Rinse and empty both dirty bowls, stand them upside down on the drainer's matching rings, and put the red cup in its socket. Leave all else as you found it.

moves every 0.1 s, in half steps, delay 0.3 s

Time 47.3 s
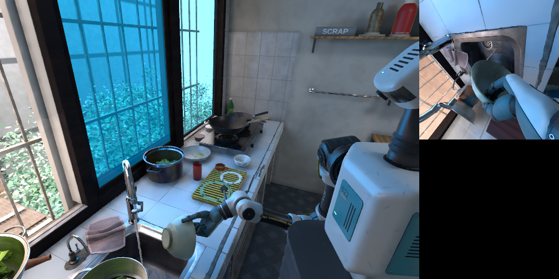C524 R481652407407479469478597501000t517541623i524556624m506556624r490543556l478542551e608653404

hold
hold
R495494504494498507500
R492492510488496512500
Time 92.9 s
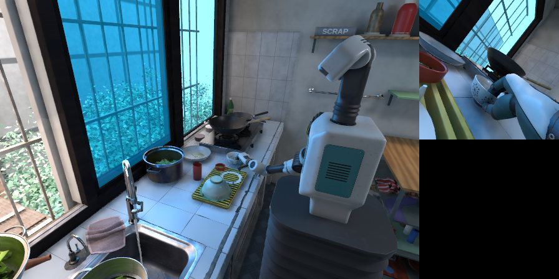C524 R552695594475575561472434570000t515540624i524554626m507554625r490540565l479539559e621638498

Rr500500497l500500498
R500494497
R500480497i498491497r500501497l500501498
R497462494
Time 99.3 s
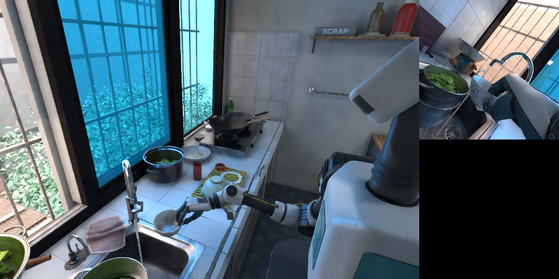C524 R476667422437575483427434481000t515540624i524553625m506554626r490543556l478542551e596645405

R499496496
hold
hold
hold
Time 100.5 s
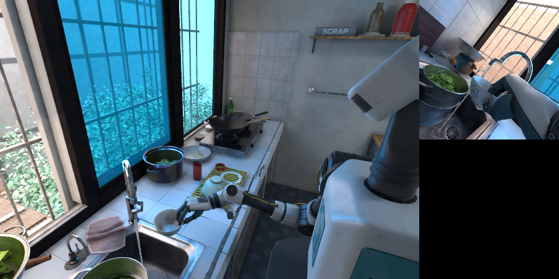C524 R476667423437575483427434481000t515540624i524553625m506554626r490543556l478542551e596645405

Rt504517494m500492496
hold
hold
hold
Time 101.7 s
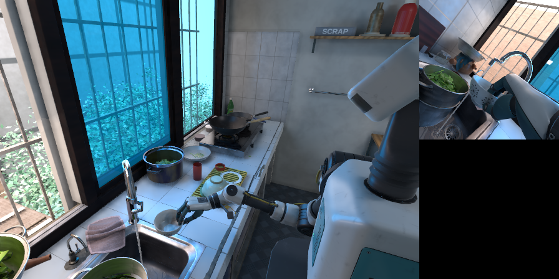C524 R476667423437575483427434481000t515540624i524553625m506554626r490543556l478542551e596645405

hold
hold
hold
R483500488
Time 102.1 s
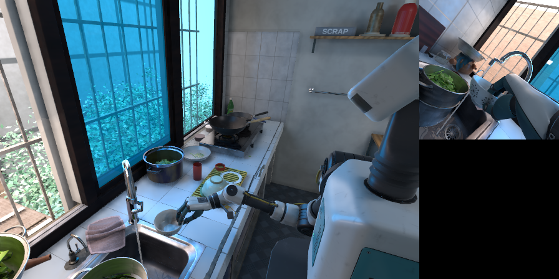C524 R476667423437575483427434481000t515540624i524553625m506554626r490543556l478542551e596645405

R464506480
R441512471
R428516466
R418518462
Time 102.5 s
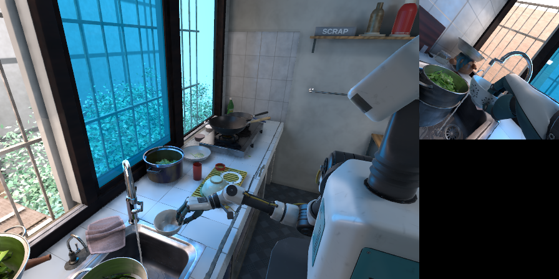C524 R475667423437575483427434481000t515540624i524553625m506554626r490543556l478542551e595646404

R421518462503500500500
R435514468
R452508474
R473502481t502517493i498492497m499491495
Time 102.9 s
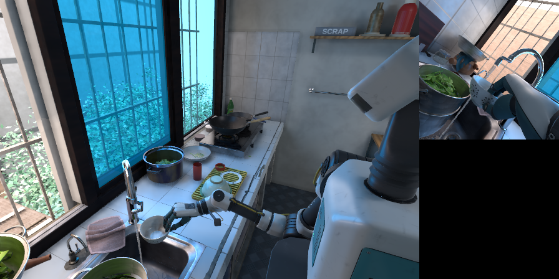C524 R461671417437575483427434481000t515540624i524553625m506554626r490543556l478542551e579649394

R490498484
R502496487
R506494489
R506494492
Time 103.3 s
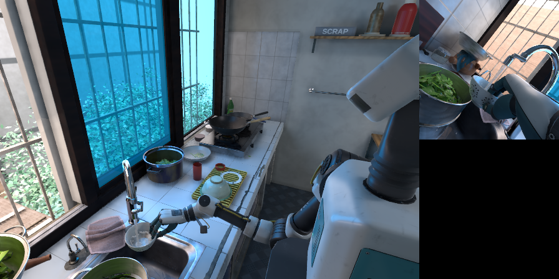C524 R451674411437576483427435480000t515540624i524553625m506554626r490543556l478542551e568649388

R504494493
R506496497
R508496500
R510496504
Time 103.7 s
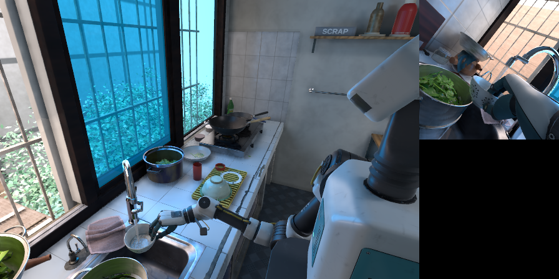C524 R451674410437576484427435480000t514540624i524553625m506554625r490543556l478542551e568650387

R510496504
R507494507
R504494507
R500494508
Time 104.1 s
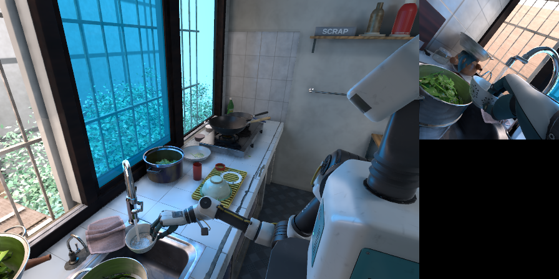C524 R452674410437576484427435480000t514540624i524553625m506554625r490543556l478542551e570650387

R498494507
R497494508
R496496507
R493496504
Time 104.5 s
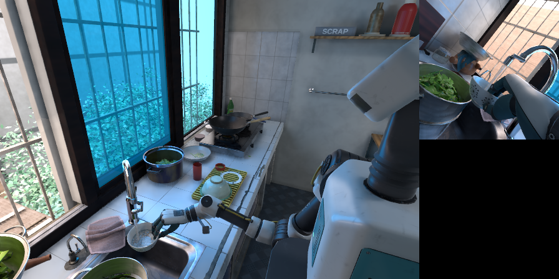C524 R453674412437576484427435480000t514540624i524553625m506554625r490543556l478542551e570650389

R490494501
R490492498
R490494496
R492496494
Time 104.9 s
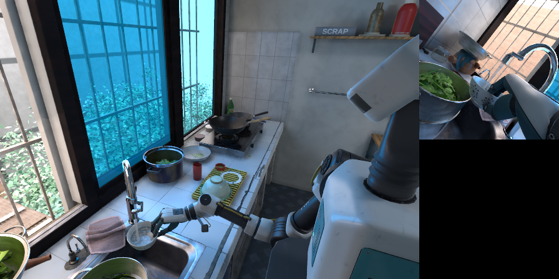C524 R452674414437576484427435480000t514539624i524552625m506554625r490543556l478542551e569649390

R492494491
R495494489
R496494487
R499494487
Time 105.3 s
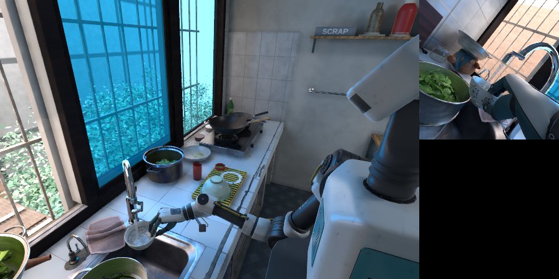C524 R449674414437576484427435480000t514539624i524552625m506554625r490543556l478542551e566648390

R500494489
R502494490
hold
hold
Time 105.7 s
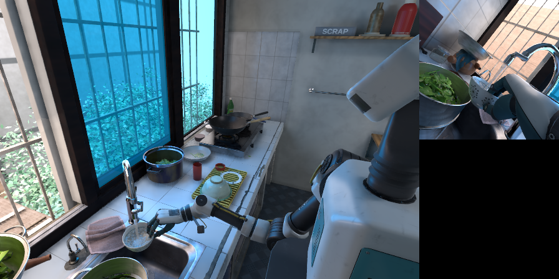C524 R448674412437576484427435480000t514539624i524552625m506554625r490543556l478542551e565649389

hold
hold
hold
R503492497
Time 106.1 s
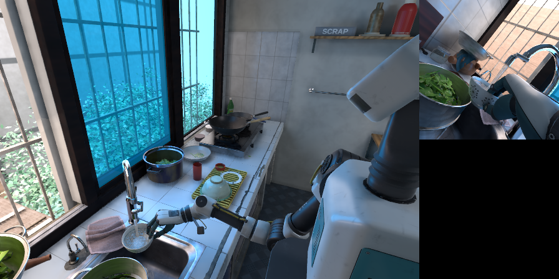C524 R448674411437576484427435480000t514539624i524552625m506554625r490543556l478542551e565649388

hold
R503492497
hold
hold
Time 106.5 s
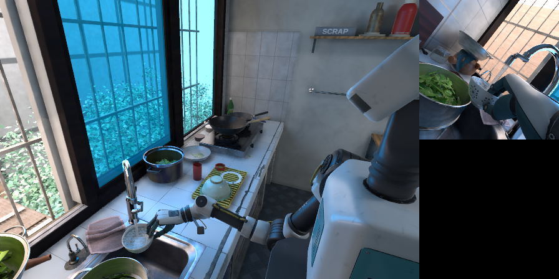C524 R448674411437576484427435480000t514539624i524552625m506554625r490543556l478542551e566649388

hold
R515500507499498501500
R531506515
R548512523499498499500
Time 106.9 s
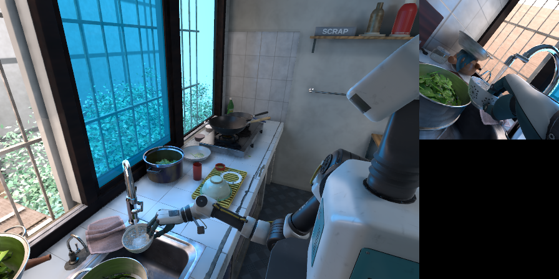C524 R448674411437576484427435480000t514539624i524552625m506554625r490543556l478542551e566649388

R558514525
R563516528500500497500
R565516526501500496500
R563516525503500494500
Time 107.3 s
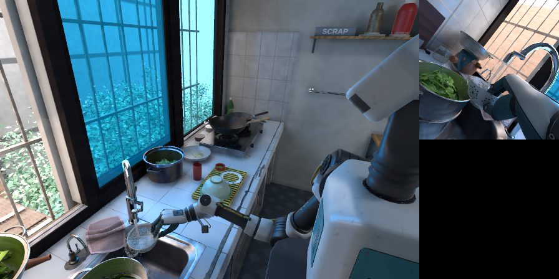C524 R453676414438576483426435480000t514539624i524552625m506554625r490543556l478542551e570649391

R562516523504500490500
R546510516505498479500
R530502510507498470500
R511496503509500466500
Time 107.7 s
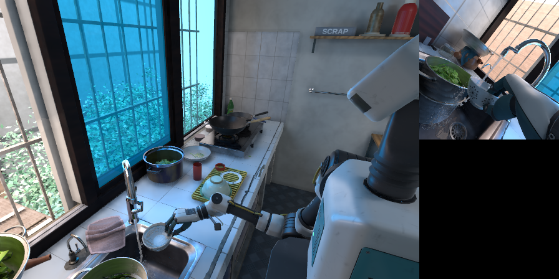C524 R466680420440579483424438479000t513539624i524552625m506554626r490543556l478542551e582649397

R501494499509502466500
R497488497509500469500
R496484499509500472500
R496482499509500472500
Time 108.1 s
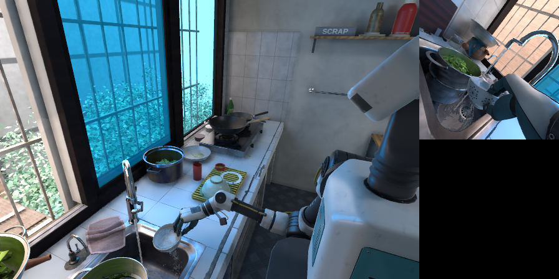C524 R474683423456589487414454476000t513539624i524552625m506554626r490543556l478542551e584649397

R497480497507500473500
R496480496507500476500
R494478494507500476500
R493478496507500476500
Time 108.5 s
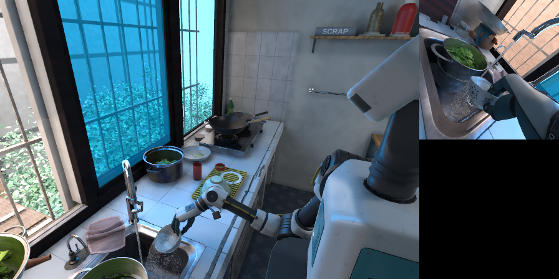C524 R474682423476597493407475474000t513539624i524552625m506554626r490543556l478542551e574649394

R493478496507500476500
R496478496507500476500
R494478494506500477500
R494480494506500477500
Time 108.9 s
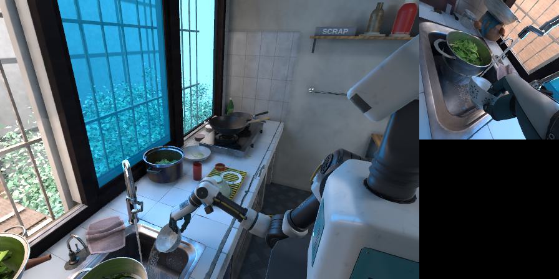C524 R473678423493600498404493473000t514539624i524552625m506554626r490543556l478542551e564647391

R494480497506500477500
R496482496507500479500
R496482496506500483500
R499488496503500489500
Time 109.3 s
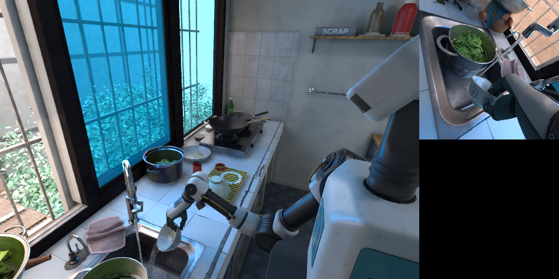C524 R472675423512599503404512473000t514539624i524552625m506554626r490543556l478542551e551643388

hold
hold
hold
hold
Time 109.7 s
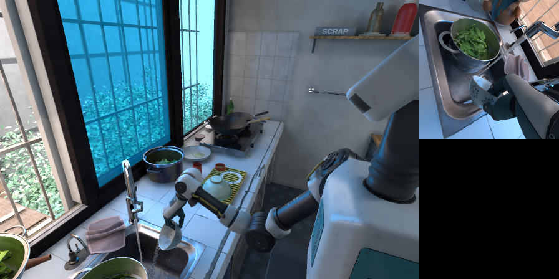C524 R472673423522597506406523474000t514540624i524552625m506554625r490543556l478542551e547641387

R500496497
R500496497501500499500
R500496492497506497500
R500496489493512496500
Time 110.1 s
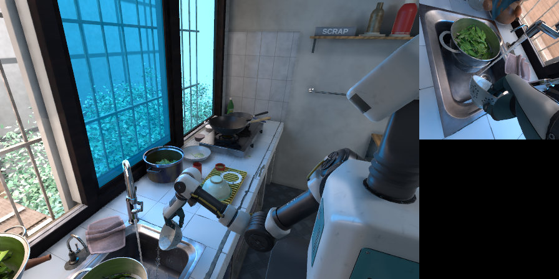C524 R472673423522597506406523474000t514540624i524552625m506554625r490543556l478542551e546641387

R500496486490516496500
R500496486489518497500
R502496484486520497500
R502496484486522497500
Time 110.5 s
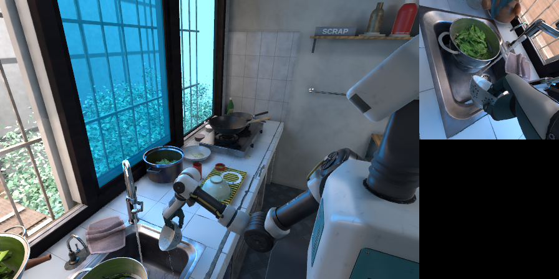C524 R472673421525597502406525478000t514540624i524552625m506554625r490543556l478542551e545640386

R502496484486522497500
R500498483487522496500
R500496483486522497500
R500496483485522496500
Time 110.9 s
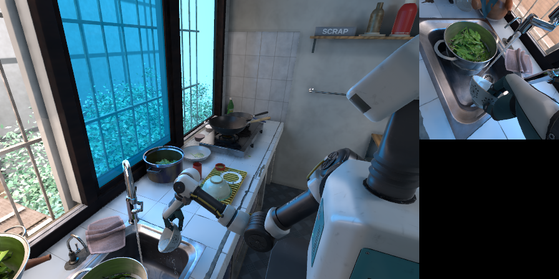C524 R472673419527596491404525488000t514540624i524552625m506554625r490543556l478542551e546640387

R500496486485524496500
R500496486485524496500
R500496483483524497500
R500494483483524497500t502517494
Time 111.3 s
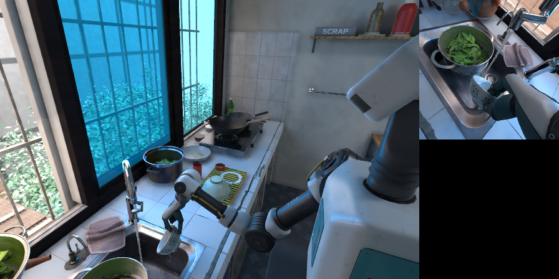C524 R472673415527594477404528500000t514540624i524552625m506554625r490543556l478542551e547641387

R500494483482526496500
R500496483482528496500
R500496483482528496500
R500496483482530496500
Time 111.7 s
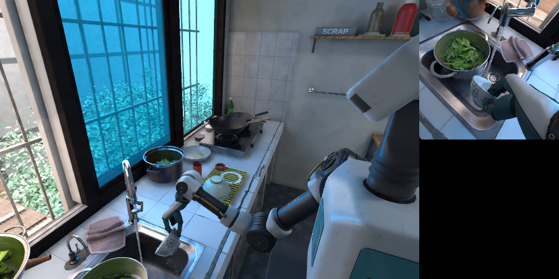C524 R472673412524589462406531513000t514540624i524553625m506554625r490543556l478542551e548642387

R500494483480530494500i497491496m500492496
R500496483480530494500
R502494484477532494500
R502492487477534494500
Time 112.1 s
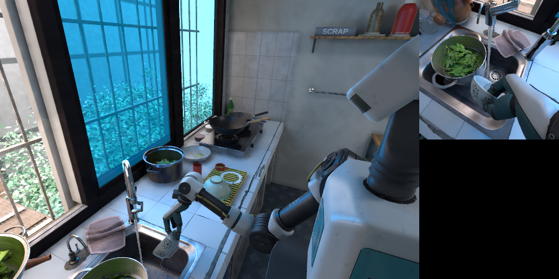C524 R471672408518583447411537527000t514540624i524553625m506554625r490543556l478542551e550643387

R502490490476536495500
R502492490475538494500
R504490490470542493500
R504488490469546491500
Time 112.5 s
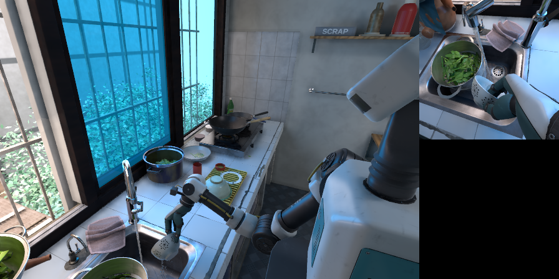C524 R471672405508573432420546539000t514540624i523553625m506554625r490543556l478542551e553644387

R504488490466548494500
R504486490463550494500t501516494i498490496m499493497
R509486494458554497500
R510484496455556499500
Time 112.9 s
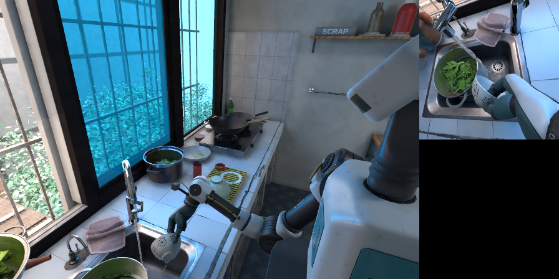C524 R471670403490558419436558550000t514540624i523554625m506553625r490543556l478542551e559647388

R511484497450558501500
R510480496448560504500
R513482496443562502500
R514482497441560502500
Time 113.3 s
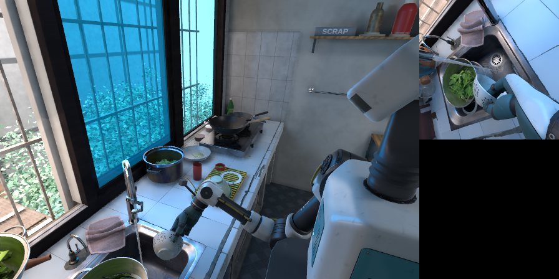C524 R471667402461535415457574551000t514540624i523554625m506553625r490543556l478542551e570650389

R514484503442554503500
R514486506443550505500
R511488506449542505500
R510488504457534505500
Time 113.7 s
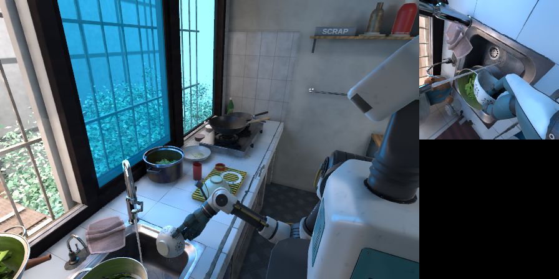C524 R472663403428505431474590534000t514540624i523553625m506553625r490543556l478542551e584652386

R506488503469524502500
R504492501479518501500t500517493m500494497
hold
R500498497496504501500
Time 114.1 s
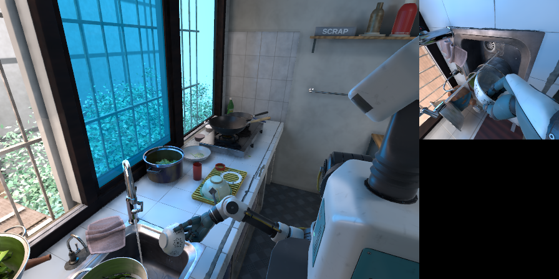C524 R474660405411482458477597508000t514539624i523553625m506553625r490543556l478542551e593653383

hold
hold
hold
hold
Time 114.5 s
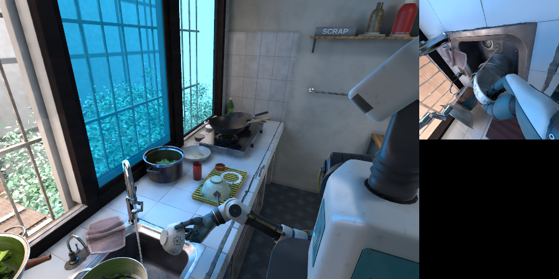C524 R474659406408478468477597500000t513539624i523552625m506553625r490543556l478542551e595653381

hold
R497498500
hold
R499498499
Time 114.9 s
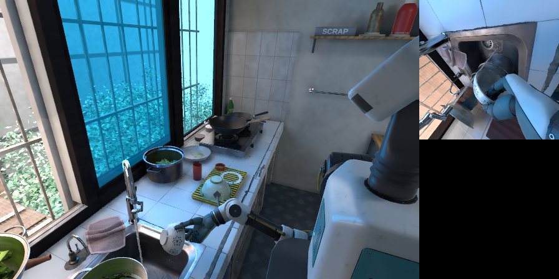C524 R474659406408478468477597500000t513539624i523552625m506553625r490543556l478542551e595653381

hold
Ri499492497m499494498
hold
hold
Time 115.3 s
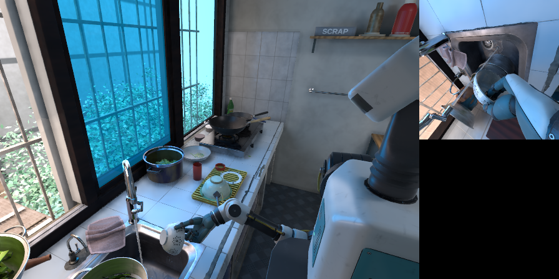C524 R474659406408478468477597500000t513539624i523552625m506553625r490543556l478542551e595653381

hold
hold
hold
hold
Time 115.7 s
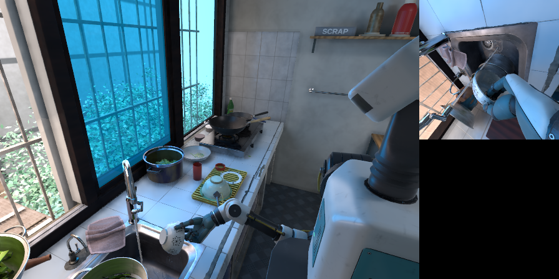C524 R474659406408478468477597500000t513539624i524552625m506554625r490543556l478542551e595653381

hold
hold
hold
hold
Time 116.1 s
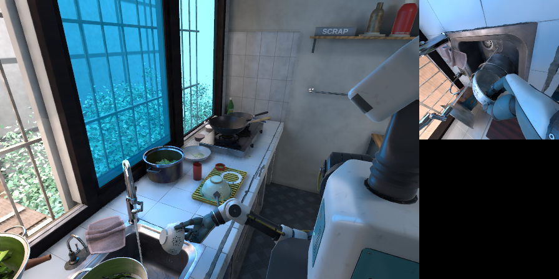C524 R474659406408478468477597500000t513539624i524552625m506554625r490543556l478542551e595653381

hold
Rt502518493i498494497
hold
hold
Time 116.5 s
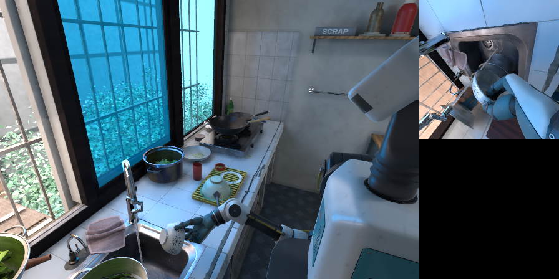C524 R474659406408478468477597500000t513539624i524552625m506554625r490543556l478542551e595653381

hold
hold
hold
hold
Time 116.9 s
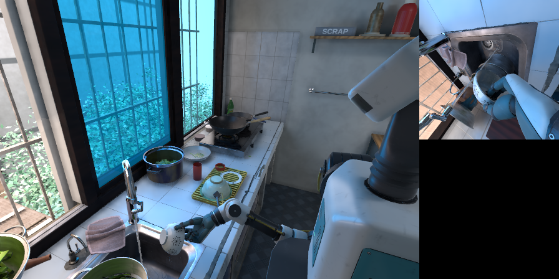C524 R474659406408478468477597500000t513539624i524552625m506554625r490543556l478542551e595653381

hold
hold
hold
hold
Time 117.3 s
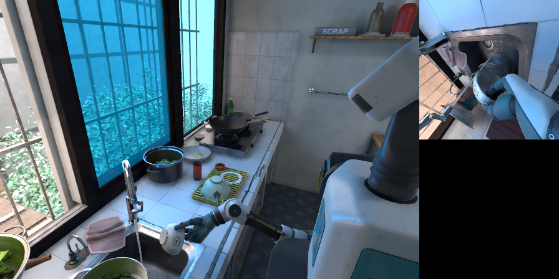C524 R474659406408478468477597500000t513539624i524552625m506554625r490543556l478542551e595653381

hold
hold
hold
hold
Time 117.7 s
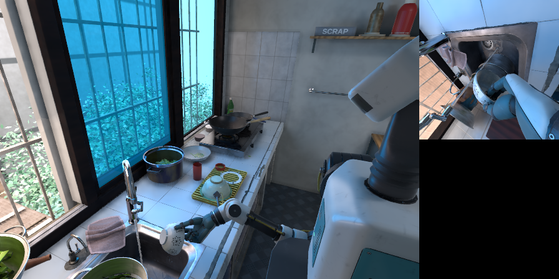C524 R474659406408478468477597500000t513539624i524552625m506554625r490543556l478542551e595653381

hold
hold
hold
hold
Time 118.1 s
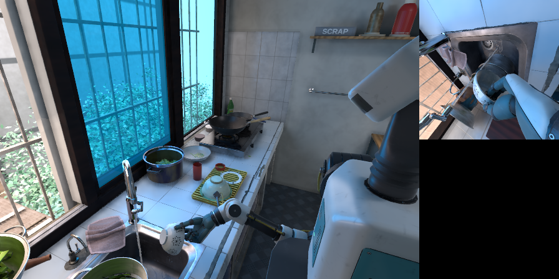C524 R474659406408478468477597500000t513539624i524552625m506554625r490543556l478542551e595653381

hold
hold
hold
hold
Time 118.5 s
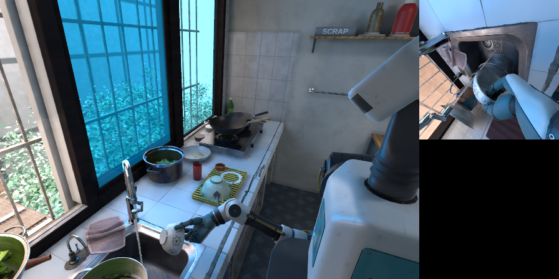C524 R474659406408478468477597500000t513539624i524552625m506554625r490543556l478542551e595653381

hold
hold
hold
hold
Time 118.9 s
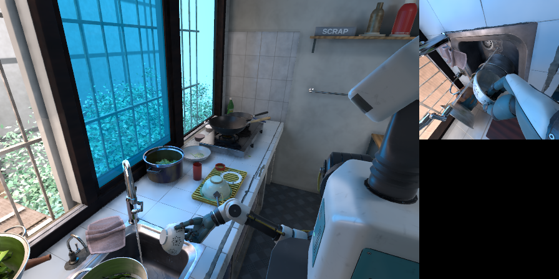C524 R474659406408478468477597500000t513539624i524552625m506554625r490543556l478542551e595653381

hold
hold
hold
hold
